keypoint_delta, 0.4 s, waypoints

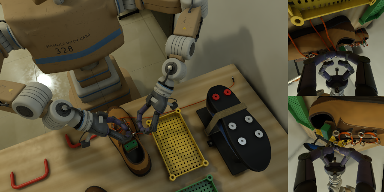R -86 660 226, 73 69 3, -44 44 78, 13, tips 0 -15 130, 0 14 131. L -49 678 234, -50 58 -64, 46 -46 -77, 0, tips 0 8 131, 0 -8 131. Base. Camera 794, -5 88 48, 100 5 0

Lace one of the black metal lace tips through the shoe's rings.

R502505497501498497497502504t500500500i500500500 L494500497t500487491i500519486 B500500500
